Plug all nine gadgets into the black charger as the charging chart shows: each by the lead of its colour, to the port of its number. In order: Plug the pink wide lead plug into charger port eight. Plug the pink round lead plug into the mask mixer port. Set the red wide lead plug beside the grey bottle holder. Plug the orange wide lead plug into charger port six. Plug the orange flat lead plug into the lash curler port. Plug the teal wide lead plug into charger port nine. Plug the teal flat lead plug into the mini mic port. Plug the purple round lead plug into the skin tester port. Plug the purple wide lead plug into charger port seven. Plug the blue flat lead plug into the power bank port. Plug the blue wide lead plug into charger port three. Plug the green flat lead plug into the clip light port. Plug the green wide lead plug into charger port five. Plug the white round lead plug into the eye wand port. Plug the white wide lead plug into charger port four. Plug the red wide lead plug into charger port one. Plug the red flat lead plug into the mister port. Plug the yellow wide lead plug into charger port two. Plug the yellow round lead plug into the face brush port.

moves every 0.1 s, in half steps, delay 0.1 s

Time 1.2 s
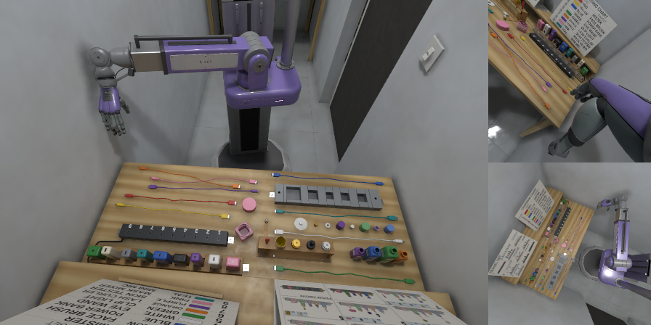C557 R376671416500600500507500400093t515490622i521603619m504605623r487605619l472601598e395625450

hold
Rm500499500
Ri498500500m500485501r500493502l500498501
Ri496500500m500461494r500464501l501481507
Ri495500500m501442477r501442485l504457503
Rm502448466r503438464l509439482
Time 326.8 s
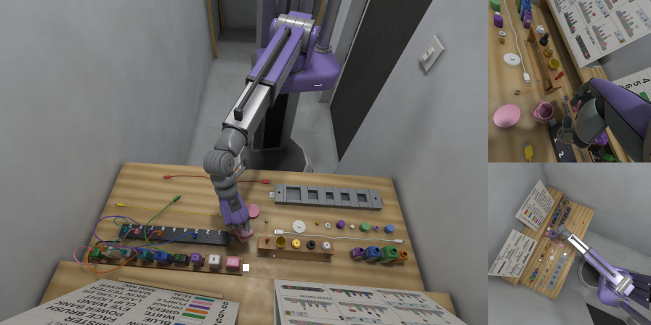C557 R489686321491599508551512415009t518527604i518568606m507536586r492531578l482532571e487631360

R587522561511470455500
R589532561508478469500
R582536557506490483500
R559538543503496491500
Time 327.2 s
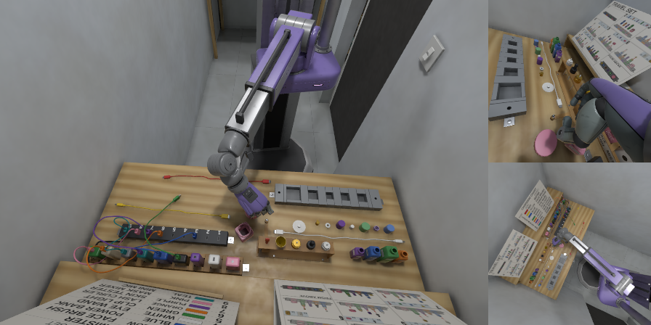C557 R506690332514598515567502426009t518527604i518568606m507536586r492531578l482532571e489639365

R534534526
R515522511
hold
hold
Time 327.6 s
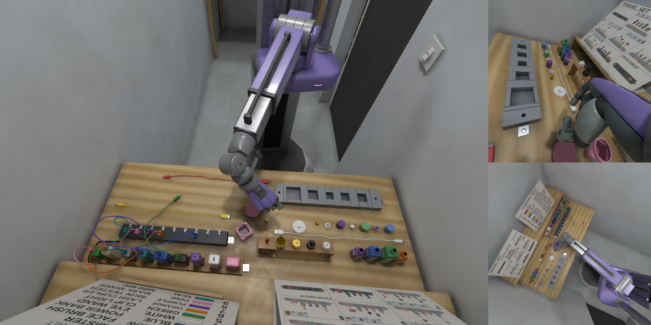C557 R515697338517597516569500427009t518527604i518568606m507536586r492531578l482532571e495645371

hold
B499498500
B498491500
B496482500
B493472500
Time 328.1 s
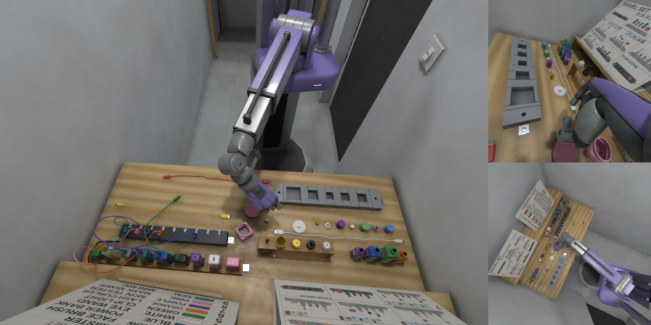C557 R514697339517597516569500427009t518527604i518568606m507536586r492531578l482532571e493645371

B491463500
B490455500
B488448500
B486442500
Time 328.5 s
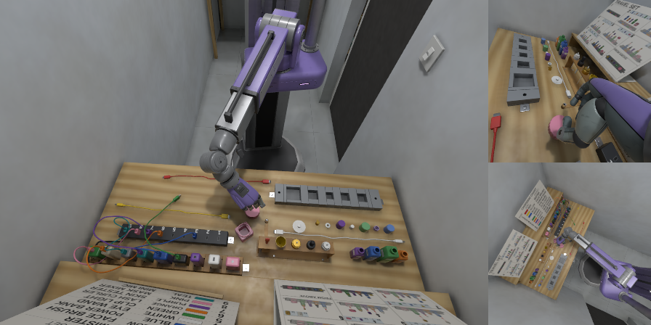C557 R501697341517597516569500427009t518527604i518568606m507536586r492531578l482532571e477645373

B485438500
B485437500
B485435500
B485435500
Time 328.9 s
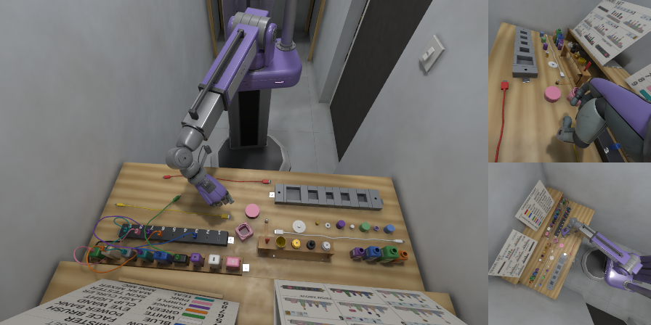C557 R474697345517597516569500427009t518527604i518568606m507536586r492531578l482532571e450645378

B485438500
B486442500
B487446500
B489453500
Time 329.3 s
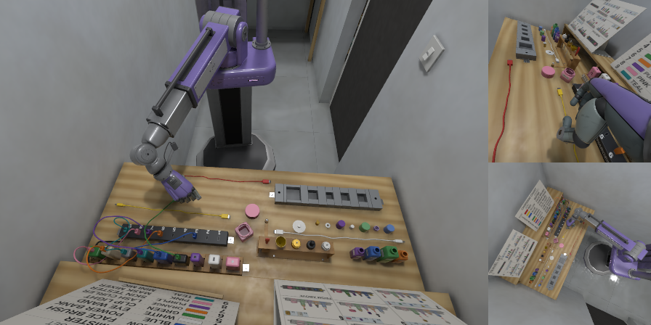C557 R443697350518597516569500427009t518527604i518568606m507536586r492531578l482532571e423645382

B491461500
B493469500
B495479500
B497489500
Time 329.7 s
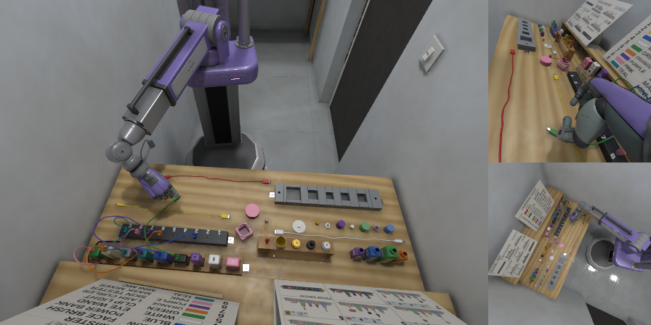C557 R425697353518597516569500427009t518527604i518568606m507536586r492531578l482532571e405645385

hold
hold
hold
hold
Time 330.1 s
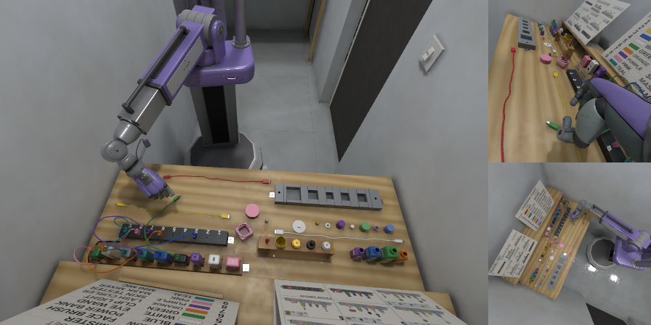C557 R422697353517597516569500427009t518527604i518568606m507536586r492531578l482532571e402645385

R497520503
R494546506
R494570504
R496584505
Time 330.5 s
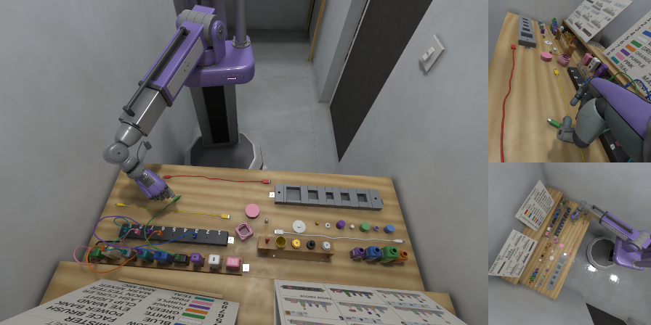C557 R421702354518597516569500427009t518527604i518568606m507536586r492531578l482532571e401649386

R497572503
R499550502
R500522500
R499506502
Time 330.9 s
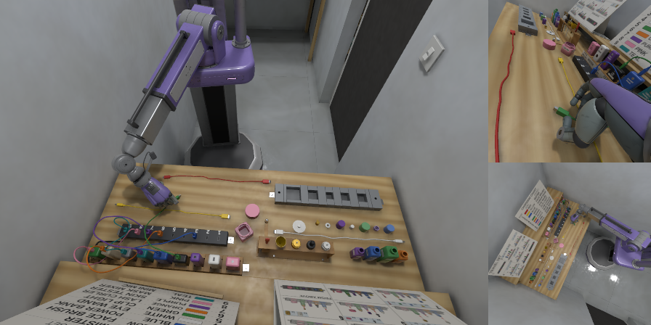C557 R421716354518597517569500427009t518527604i518568606m507536586r492531578l482532571e400662385

R499498502
hold
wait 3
R498498499
hold
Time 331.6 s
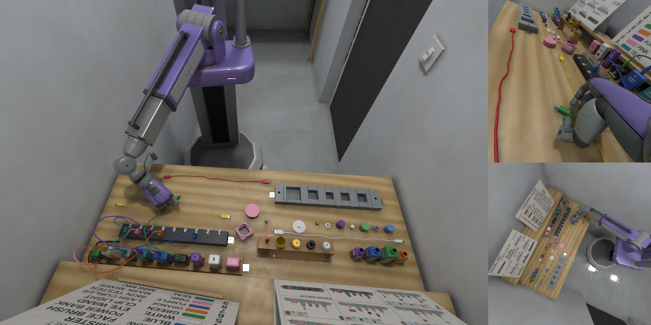C557 R421718354517597516569500427009t518527604i518568606m507536586r492531578l482532571e400663386

hold
hold
R507510498
R511520493
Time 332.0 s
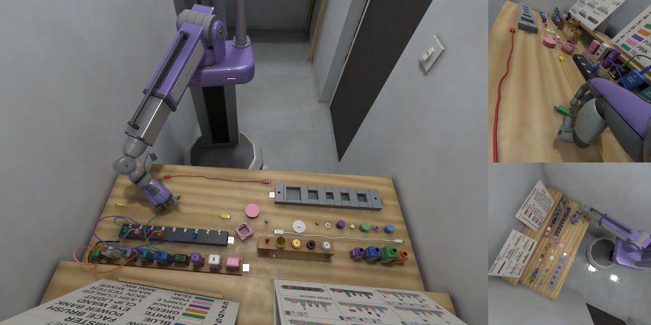C557 R421718354517597516569500427009t518527604i518568606m507536586r492531578l482532571e400663385

R508524494
R503522499
R499516502
R499510502
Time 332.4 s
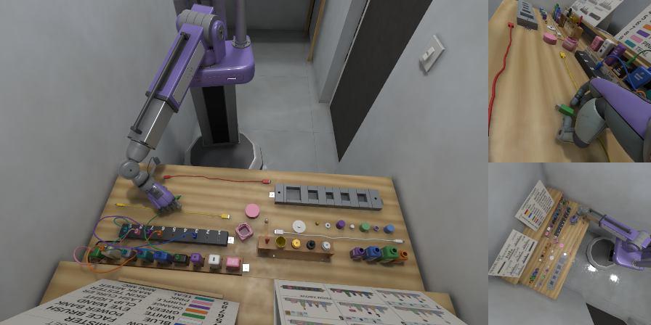C557 R422724353517597517569500427009t518527604i518568606m507536586r492531578l482532571e401667384

R499506502
R499504502i500501500
Rt500502500i500499500
Rt500505500i500496500
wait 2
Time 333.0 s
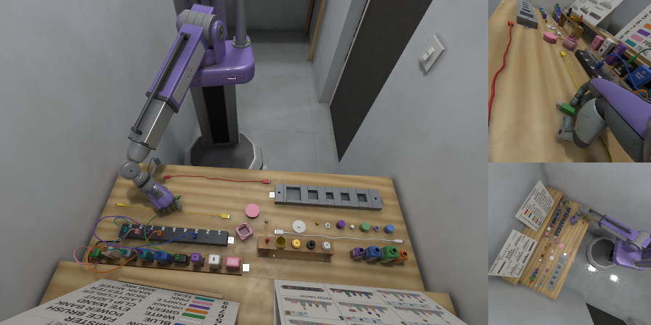C557 R422724353518597516569500427007t518529604i518566604m507536586r492531578l482532571e401668384

Ri501496500
Rt500502501i501496500
Ri501496500
Rt499503500i500496499
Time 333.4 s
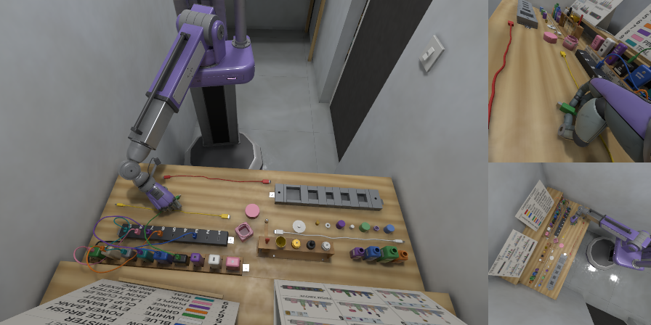C557 R422724353517597516569500427001t518532603i519561604m507536586r492531578l482532571e401668384

Rt499503500i500495499
Rt499504500
Rt500501501i500499500
Rt500501500i500498499m500499499l501500499
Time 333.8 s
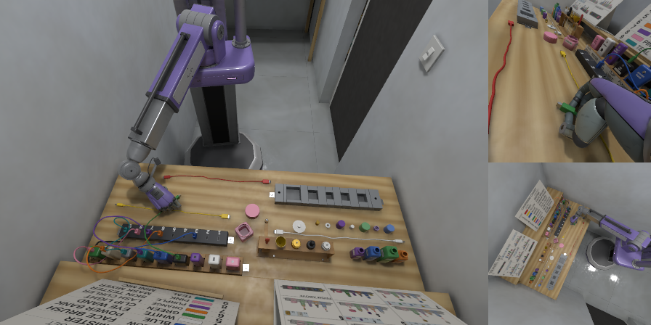C557 R422724353517597517569500427000t518535603i519557604m507536586r492531578l482532571e401668384

Rt501503498i501496497m500498496r500499496l501499497
Rt500505497i501494496l502499496
Rt500504498m500498496r500499496l502499496
Rt500505498i501493496m500498496r500499496l502500496
